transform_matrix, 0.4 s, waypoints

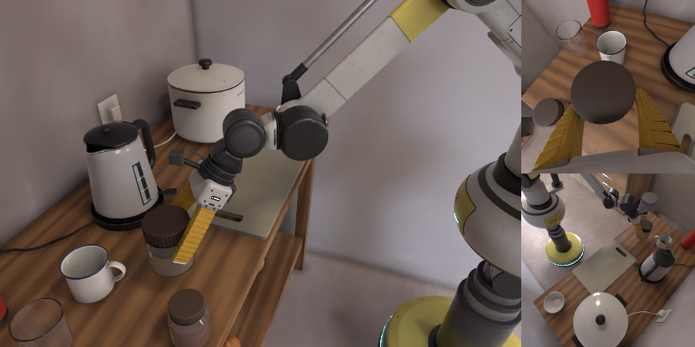R 713 400 106, 43 37 -82, 65 -76 0, 86. Camera 371 846 644, 28 -77 -57, -94 -35 1
matrix: 0.627 0.646 0.434 0.713 0.530 -0.763 0.370 0.400 0.571 -0.002 -0.821 0.106; gripper: 0.086

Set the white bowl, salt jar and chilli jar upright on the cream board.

matrix: 0.705 0.517 0.486 0.727 0.426 -0.856 0.292 0.262 0.567 0.001 -0.823 0.122; gripper: 0.076
